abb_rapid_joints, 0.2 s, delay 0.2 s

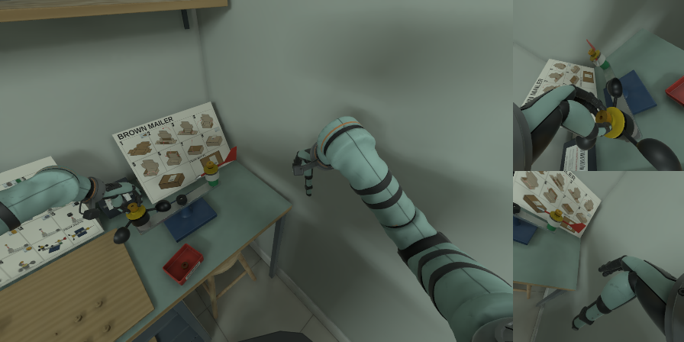R joints 36 37 -13 126 88 -143 97, 453 -215 302, -1 0 -100, 100 -2 -1, 81, tips 13 -10 103, 18 89 104, 3 90 105. L joints 54 65 -58 90 96 -52 7, 543 265 185, 0 1 -100, -77 63 1, 18, tips 13 -24 104, 20 -55 105, 5 -55 105. Torso joints 330. Base. Camera 101 -17 685, 71 -15 -68, -20 -98 1
T_ROB_R: MoveAbsJ [36.4,36.9,-12.8,126.2,88.3,-142.6,97.2], vmax, fine, tool0;
T_ROB_R: g_MoveTo 80.6;
T_ROB_R: Set_thumb [12.7,-10.4,103.3];
T_ROB_R: Set_index [17.8,89.0,104.3];
T_ROB_R: Set_middle [3.4,89.6,105.3];
T_ROB_L: MoveAbsJ [53.7,64.8,-58.2,89.7,96.2,-51.6,6.8], vmax, fine, tool0;
T_ROB_L: g_MoveTo 18.2;
T_ROB_L: Set_thumb [13.1,-24.2,104.0];
T_ROB_L: Set_index [20.3,-54.8,105.2];
T_ROB_L: Set_middle [4.5,-55.3,105.2];
Set_torso [329.8];
Set_base [0.0,0.0,0.0];

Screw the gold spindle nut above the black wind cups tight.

T_ROB_R: Set_thumb [12.6,-10.3,103.3];
T_ROB_L: MoveAbsJ [55.9,55.5,-52.0,68.8,129.9,-77.7,-42.2], vmax, fine, tool0;
T_ROB_L: g_MoveTo 3.4;
T_ROB_L: Set_thumb [13.7,-36.8,100.6];
T_ROB_L: Set_index [19.1,-48.5,103.4];
T_ROB_L: Set_middle [5.5,-48.2,103.1];
